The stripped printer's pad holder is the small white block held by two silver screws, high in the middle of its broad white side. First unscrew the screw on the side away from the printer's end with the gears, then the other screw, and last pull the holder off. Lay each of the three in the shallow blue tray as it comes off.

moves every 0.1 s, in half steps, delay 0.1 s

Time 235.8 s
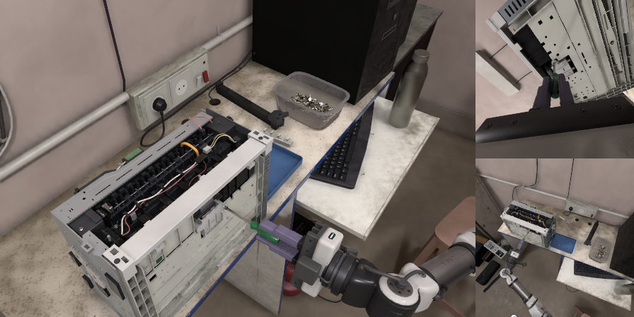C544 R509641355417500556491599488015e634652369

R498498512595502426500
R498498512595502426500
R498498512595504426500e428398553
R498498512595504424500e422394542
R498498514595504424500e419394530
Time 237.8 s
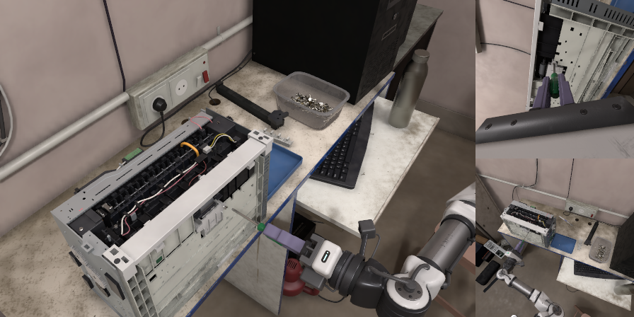C544 R513641353418502558514598516015e633649372

R504500497407502578500
R503502496407502578500
R503502494407500576500
R503502494407500576500
R503500494405500576500
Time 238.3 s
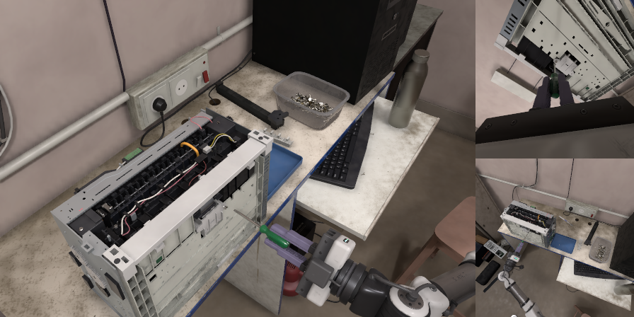C544 R514641353420493560451564441015e642668349

R503500496405500578500
R503502496405502578500
R503502494405502576500
R503500494407500576500
R500500498407500576500e490516442
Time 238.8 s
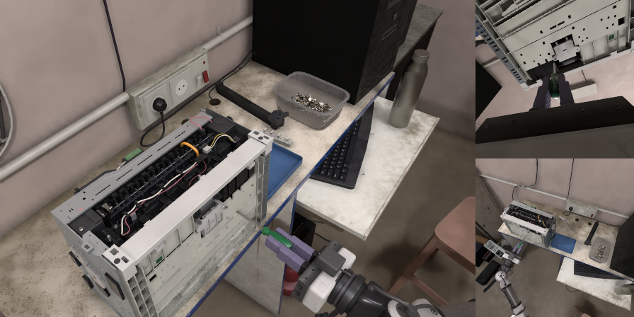C544 R515641352426492567441460430015e641676330

R496500501405500576500
R496498501405502578500
R496500501412502573500
R498500502443500547500e489502490
hold
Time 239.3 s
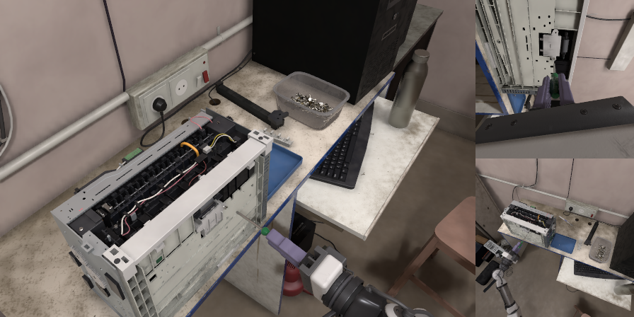C544 R514641352430499571493401491015e638678321

hold
R500500500500500500500
R498500500
R492500503503498496500
R483500508505496495500
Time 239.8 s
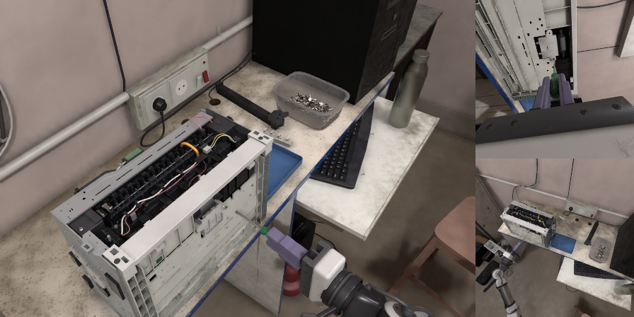C544 R513641353429499571495400494015e637678320

R481500510
R485502510
hold
hold
hold
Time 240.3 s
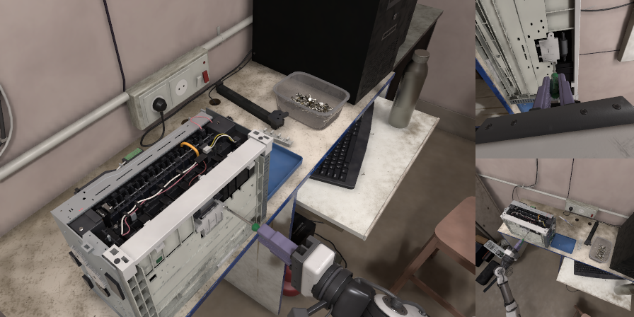C544 R510642354428499570494400493015e635679318

R498498500
hold
R498498500
hold
hold
hold
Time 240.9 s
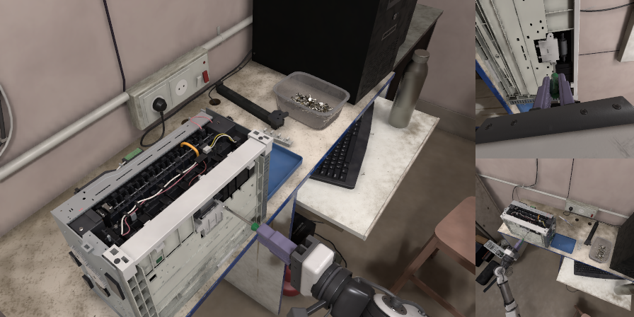C544 R510641354428499570494400493015e634679317

R500500502
R497500504
R497500504491500507500
R498500502487500510500
R497500504506500497500
R497500504525500481500
R498500502507500495500
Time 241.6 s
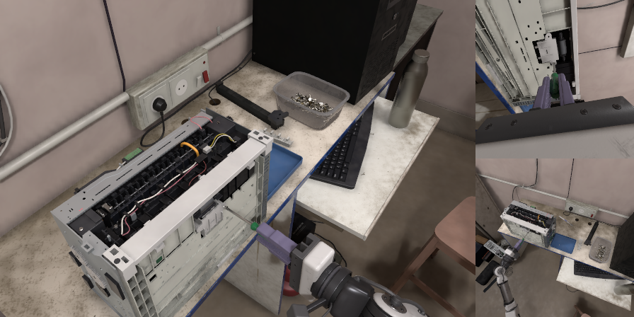C544 R510641355428499570494400492015e634679317

R498500502482500516500
R498502502495500505500
R497502504518500484500
R497502504507500495500
R497502504482500514500
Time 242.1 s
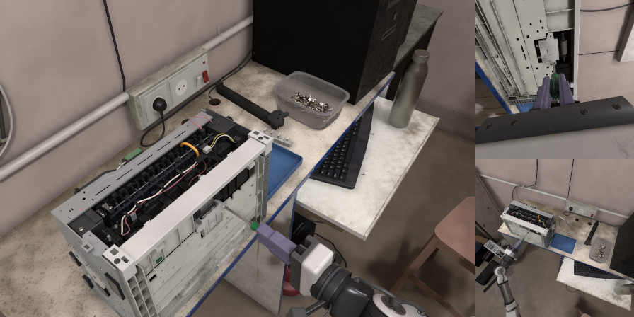C544 R510641355428499570490401489015e634679318

R497500504487500510500
R495500505504500497500
R495500505509500493500e499500492
hold
hold
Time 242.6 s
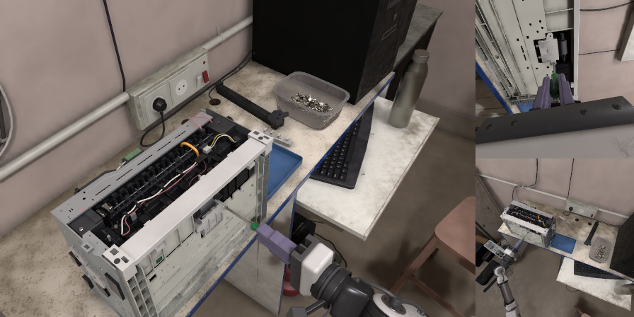C544 R510641355429499570494400493015e634679317

hold
R500502502
R502502500
hold
hold
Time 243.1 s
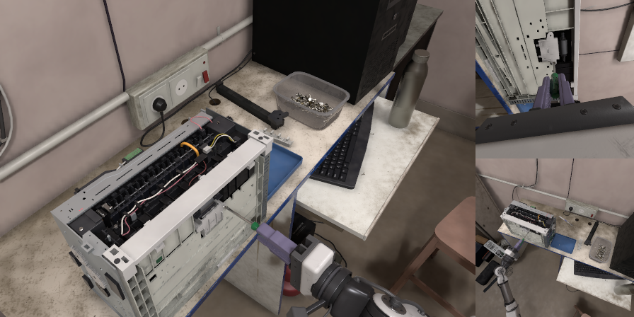C544 R510641355428499570494400493015e635679318

hold
R498500500
R496500501
R496500499491500507500
R496500499487498510500
R498500502504498497500
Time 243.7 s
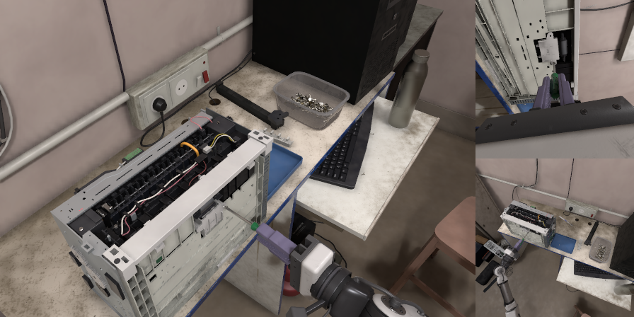C544 R510641355429500570497400496015e634679317

R498500502523498481500
R498500502507500495500
R498500500484500516500
R500500500495500505500e503502496
R502500502518498486500e504500503
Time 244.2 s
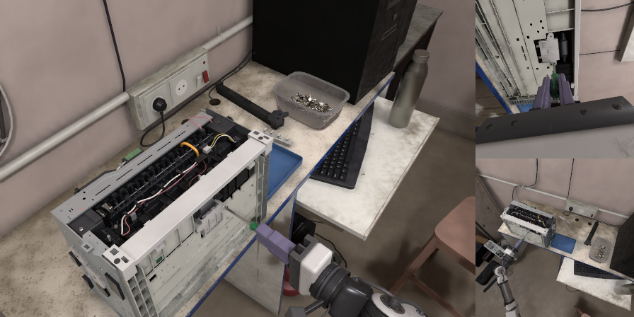C544 R509641355429499570497400496015e634679317

R500498500507498495500
R500498500484500514500
R498498500487502510500
R498500502504500499500
R498500502509500493500
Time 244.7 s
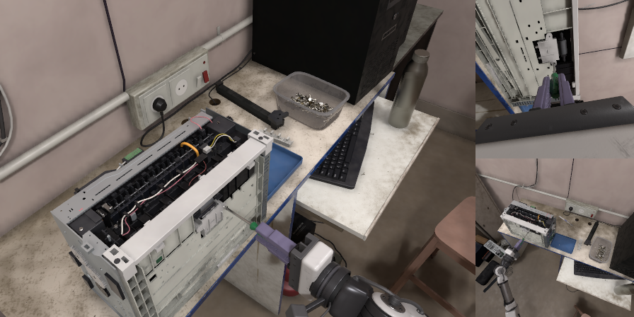C544 R509641355429500570496400496015e634679316

hold
hold
hold
R497500504538498471500
R497500504574498441500
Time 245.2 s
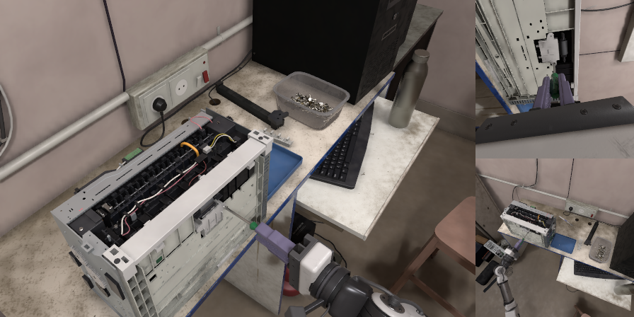C544 R509641355428500570492401491015e634679317

R499500506592498428500e511494536
R499500506593498426500
R499498506595498426500
R499498506595500426500e510482562
R499498508595500426500
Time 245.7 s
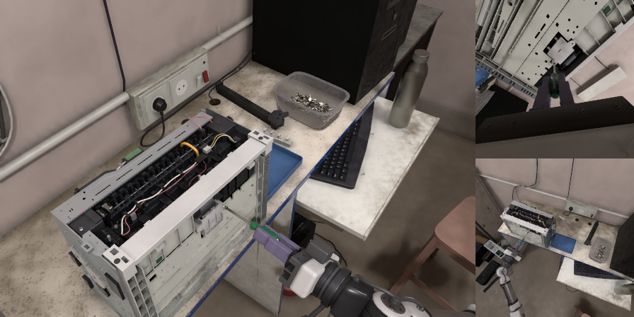C544 R510641355425494566441459430015e637676330

R501498508595500426500
R501498508595500426500
R501496508595500426500
R501496508595500426500
R501496510595502426500
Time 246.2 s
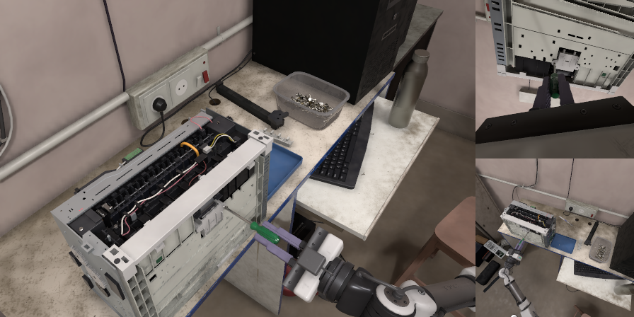C544 R510641355420496560450560438015e638665353

R499496510595502426500
R499496510595502426500
R499496510597502426500
R499496510597502426500
R498496512595502426500e442406569
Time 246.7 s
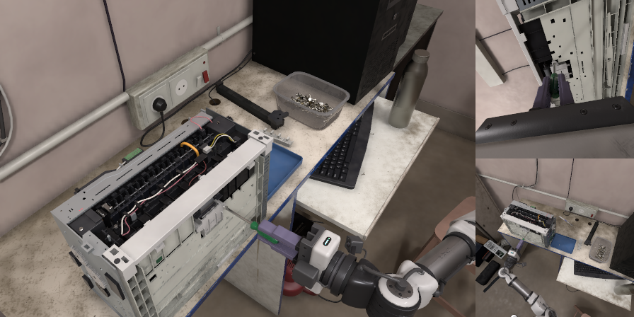C544 R509641354419502558510599510015e629646374

R498496512595502426500e436400560
R498496512595502426500e429398547
R498496512595504426500e427400535
R498498514595504426500e422396524
R498498514590504431500
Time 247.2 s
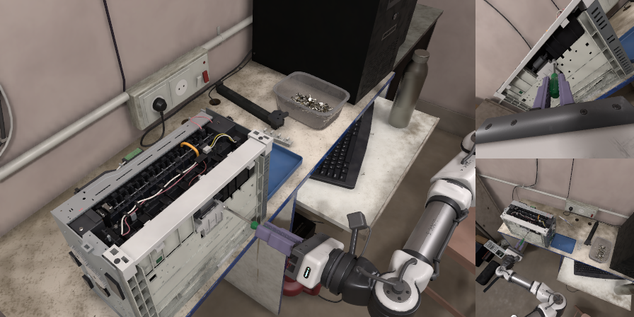C544 R509641354421507561559536572015e612620386

R502498512558506455500
R505498509524506483500
R511498508506506497500
R514498504497508504500
R516498500464508529500
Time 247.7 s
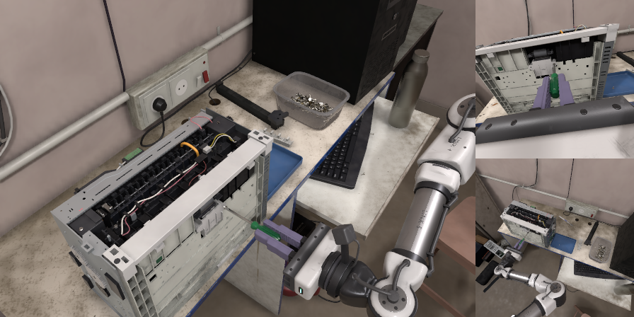C544 R509641353422507562562495578015e606612387

R516498500428508559500
R506500497409502575500
R503502496407500576500
R505500495407500578500
R505500495407500578500
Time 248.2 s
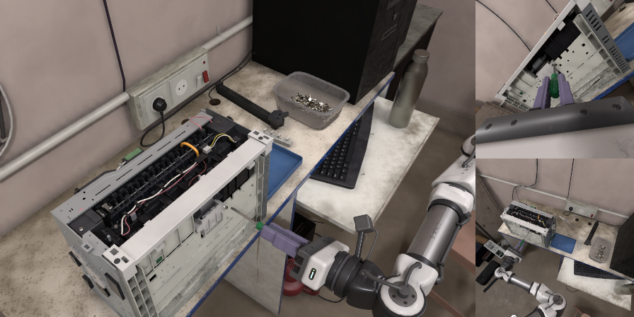C544 R512641353421506561544574551015e624638380

R504502497407500578500e560588441
R503502496407500578500
R505502495407500576500
R505500495407500576500
R503502496407500576500
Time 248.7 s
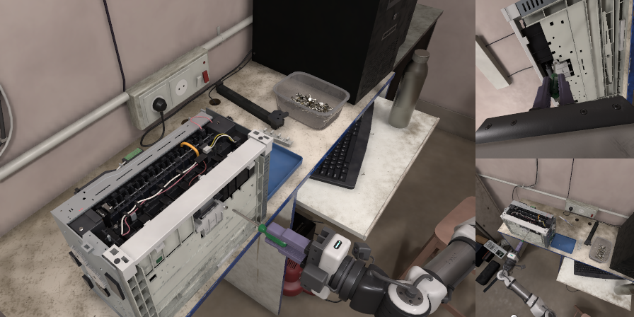C544 R513641353420498560478594473015e638660361

R503502496407500578500
R503502494405500578500
R503502494405500576500
R503502494405502576500
R503502494405502576500
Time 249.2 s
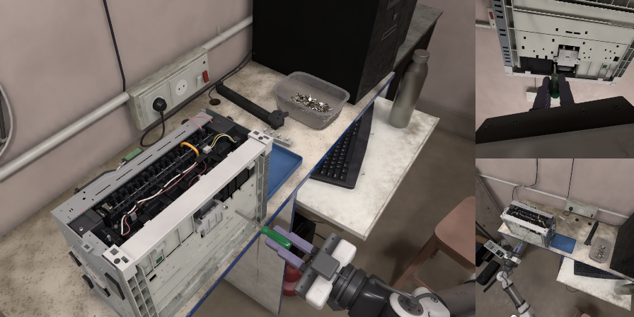C544 R514641352423493563436511424015e642673339

R503500496407502576500
R503500496407500576500e495516443
R498500498405500578500
R496498499405502578500
R496500501405502576500
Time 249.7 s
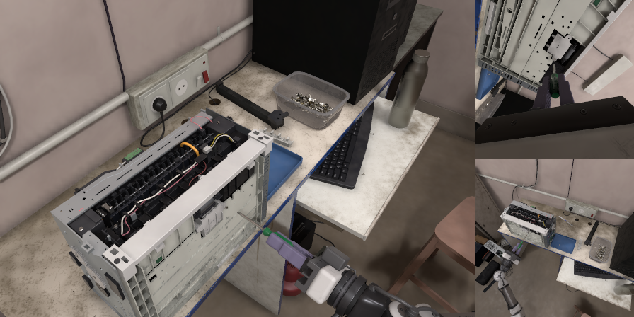C544 R515641352427496569465416458015e639677324

R496500501412500571500e490506466
R498500502443500547500
hold
hold
hold
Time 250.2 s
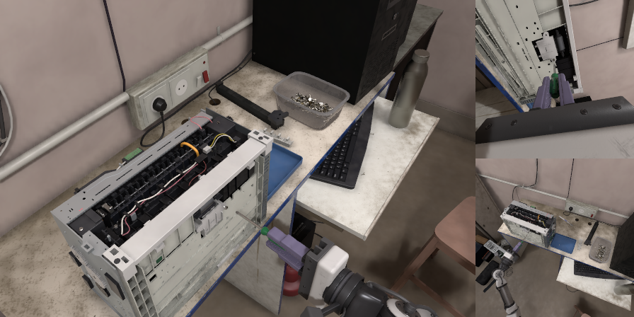C544 R514641352428500570505400506015e638678320

R492500503504498497500
R483500508509496493500
R481500510
R485498510
hold
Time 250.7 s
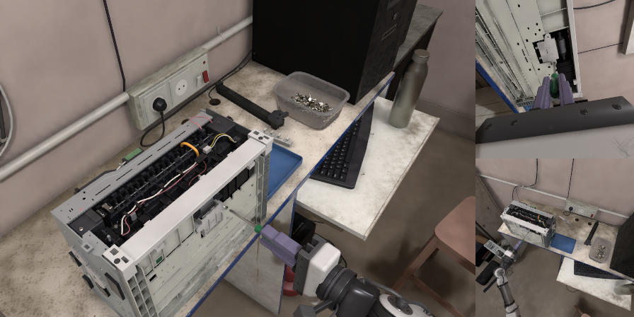C544 R511641354427500568502400502015e636679317

hold
hold
R498500502
R495502505498500502500
R496502503491500507500
R498500502489500511500
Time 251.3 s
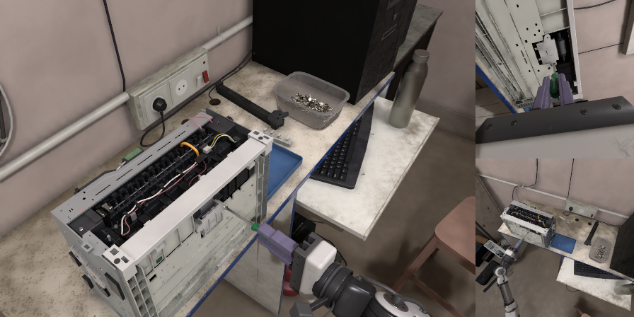C544 R510641355427500568503400503015e635679316

R498500502505500495500
R498500502523500481500
R498500502507500495500
R496500501482500516500
R498500502495500505500e499502492
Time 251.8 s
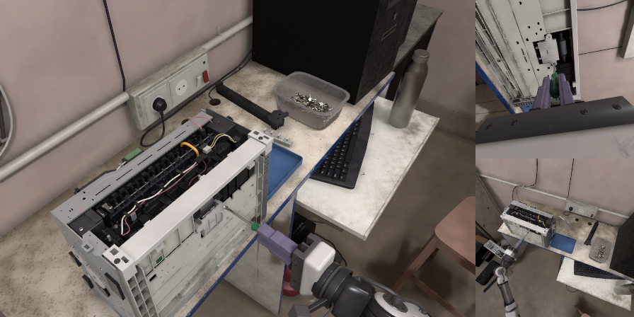C544 R510641354427500569502400502015e635679316

R498502502518498484500
R497502504507498495500
R497500504482500514500
R496500503487500510500
R496500503504500497500
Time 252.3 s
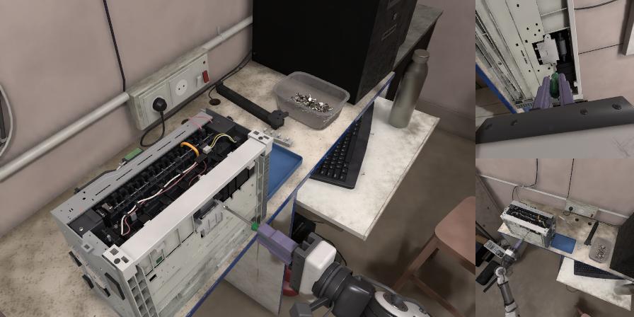C544 R510641355427500568505400506015e635679316

R498500502509500493500
hold
hold
R498500502538500471500
R497500504575498439500e504498513
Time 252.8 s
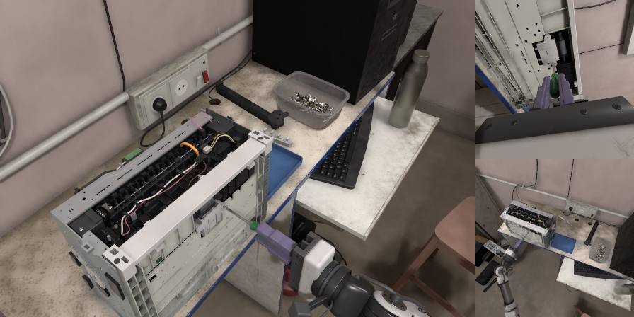C544 R510641355427500569500400500015e635679316

R499500506593498426500
R499500506595498424500e511496526
R499500506595500424500
R499500506595500424500
R499500506595500424500e509488552
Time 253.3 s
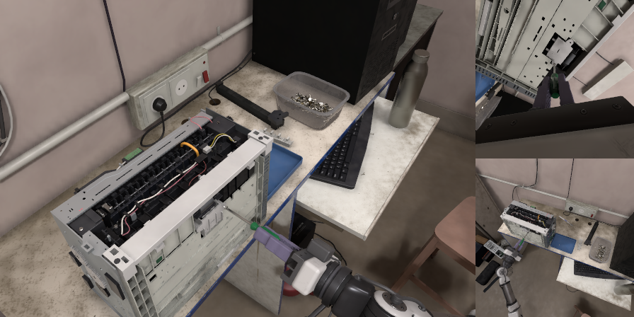C544 R510642355425496566444450434015e637677325

R499498508595498424500
R499498508595498424500e505478569
R499498508597500424500e500472577
R499498508597500426500
R499496508595500424500
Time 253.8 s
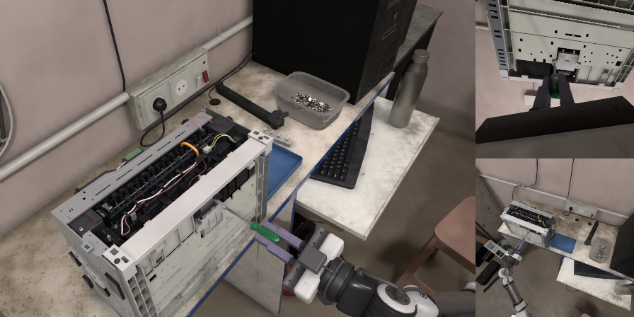C544 R510641355421497562446553435015e639671344

R499496508597500424500
R499498508597500424500
R499498510597500426500
R499496508590502429500
R501498506558502455500
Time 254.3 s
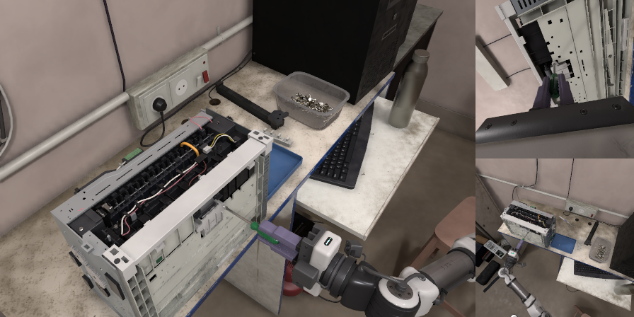C544 R510641354420501559505600504015e632655367

R506498503524502483500
R510498499
R513498496496504503500
R515498494466504528500
R515500492432504554500
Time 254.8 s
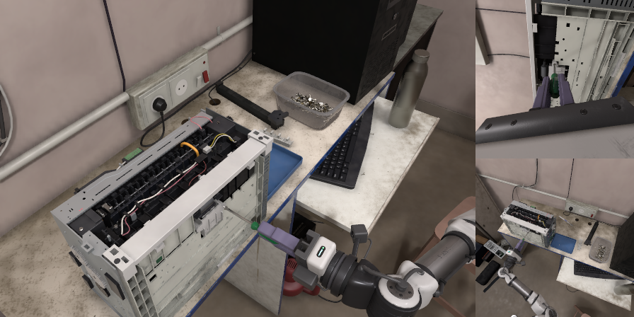C544 R511641354420502560515597518015e633655367

R507502493416502570500
R505502495414500573500
R505500495414500573500
R505500495412500571500
R505502493412500571500
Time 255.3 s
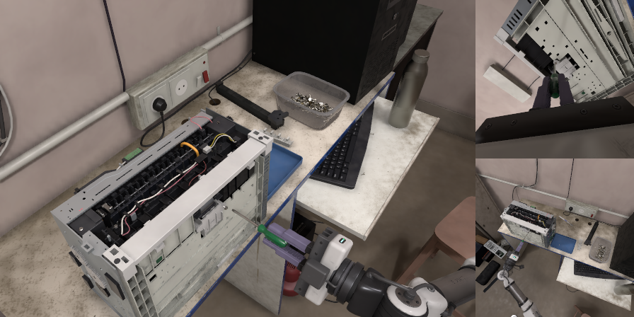C544 R513641353421496561456574448015e641670346

R505502495412500571500
R505500495414502571500
R505500495412502571500e502522440
R503502494412500571500
R503500494412500571500
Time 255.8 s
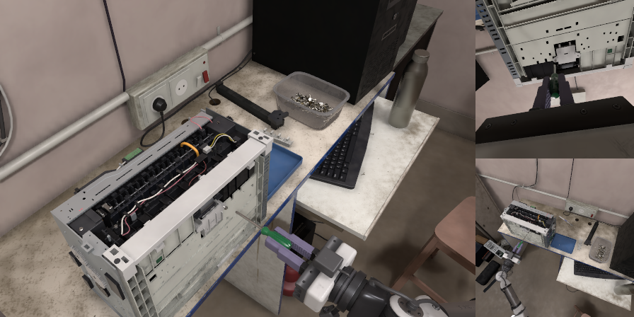C544 R515641352424495565437480425015e642676330

R501500496412502571500
R498500500412502571500
R496500503414502571500
R496500501418500568500
R498500500448500544500
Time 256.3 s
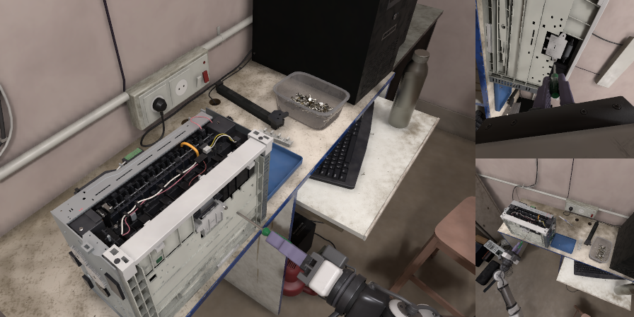C544 R514641352427498568477406473015e640678322

R500500500480500517500
hold
hold
R491500505503500496500
R481500508505498495500
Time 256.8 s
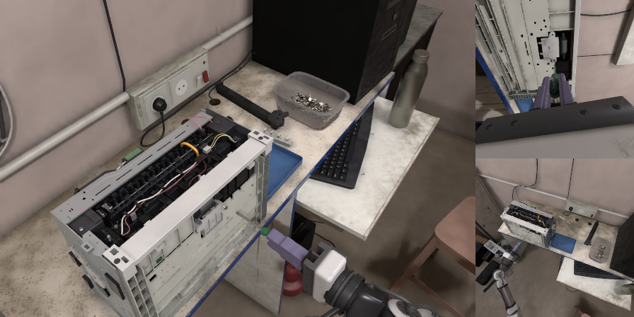C544 R514641352427499568491401488015e639678321

R481500510
R487500510
R493500505
hold
hold
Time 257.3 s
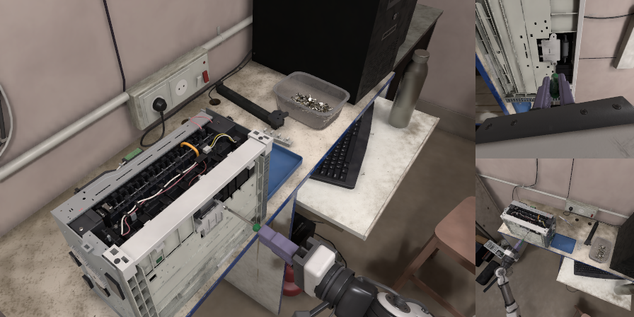C544 R510641354426499568489402486015e636679318

hold
R496498501
R494498503
R496500503491500507500
R498500502487500510500
R498500502506500497500
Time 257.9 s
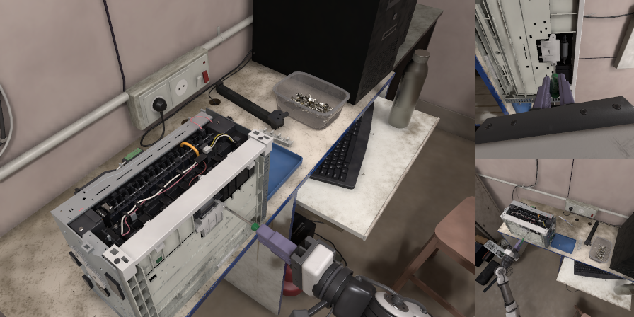C544 R510641354427499568492401490015e635679317

R498500502525500481500
R498500502507500495500
R496500501482500514500
R498502502495498505500
R497502504518498486500e504500503
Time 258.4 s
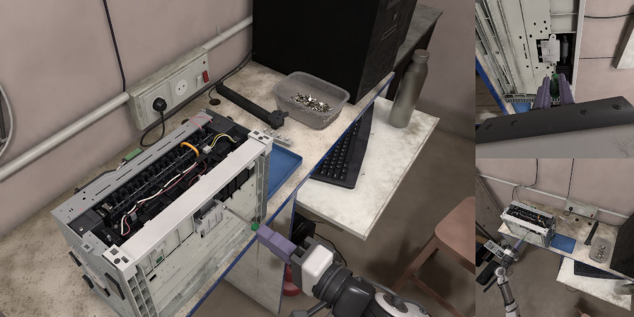C544 R510641354427499568491401490015e635679317

R497502504507498495500
R497500504482500514500
R497500506487500510500
R495500505503500496500
R495500505509500493500
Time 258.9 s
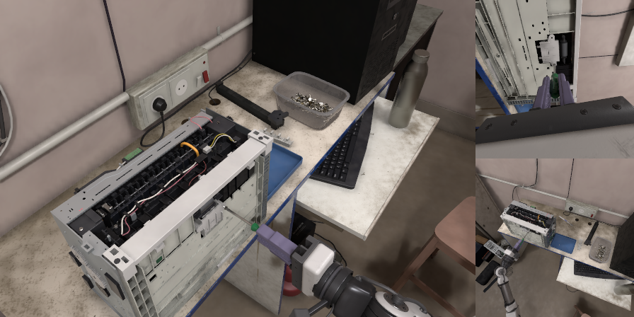C544 R510641354426499567491401489015e636679317

hold
hold
R497500504
R502500500
hold
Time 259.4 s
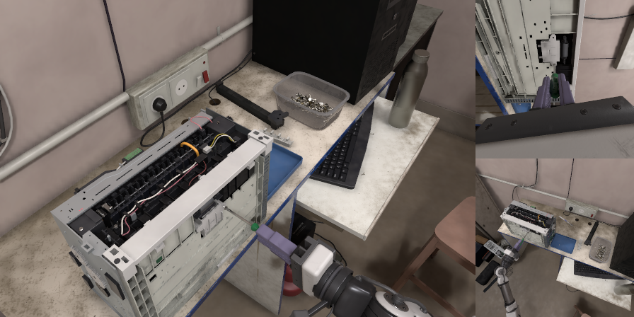C544 R510641354426499568489402486015e636679318

hold
hold
R498502502
R496502501
R498500502491500507500
R496500501487500510500
